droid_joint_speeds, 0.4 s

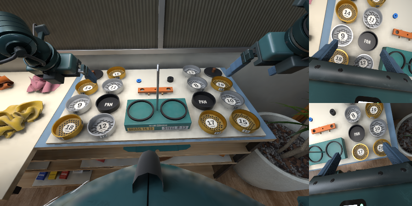R joints 96 73 -67 132 -96 95 57, 407 -278 278, 51 0 -86, 1 -100 0, 110. L joints 78 61 -64 122 -113 89 56, 481 252 207, 51 -1 -86, 0 -100 1, 110. Torso joints 313. Base. Head -2 47. Camera 109 -2 480, 68 -2 -73, -3 -100 0

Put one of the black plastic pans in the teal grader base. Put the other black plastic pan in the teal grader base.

[0.01, 0.00, 0.01, 0.01, 0.01, 0.01, 0.01, 0.00, 0.00, 0.01, 0.01, 0.02, 0.00, 0.00, 0.00, 0.00, 0.000, 0.153, -0.001, 0.003, 0.00, 0.00]
